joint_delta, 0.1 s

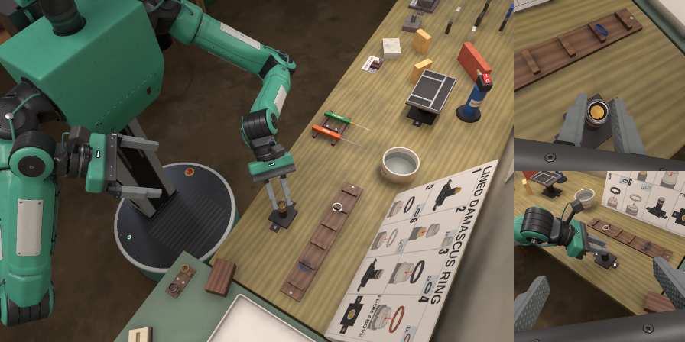R joints 50 42 -11 141 -104 92 23, 462 -165 333, 58 62 -52, 74 -68 1, 110. L joints 48 28 -54 111 -143 70 26, 631 20 75, 57 -45 -69, -62 -78 -1, 26. Torso joints 627. Camera 938 -356 939, -40 40 -82, 81 58 -11

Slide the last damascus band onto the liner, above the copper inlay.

R500500500499500500500500 L499501500499500499499514
